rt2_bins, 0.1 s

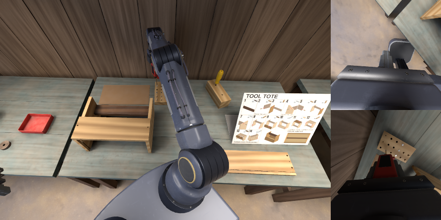R 641 -443 187, 4 -1 -100, -99 10 -4, 42. L 387 320 283, 1 0 -100, 0 -100 0, 0. Base. Head -38 56. Camera 30 -44 833, 44 -34 -83, -61 -79 0

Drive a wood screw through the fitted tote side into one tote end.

0 128 128 130 128 128 128 181 128 128 128 128 128 128 255 128 128 128 128 128
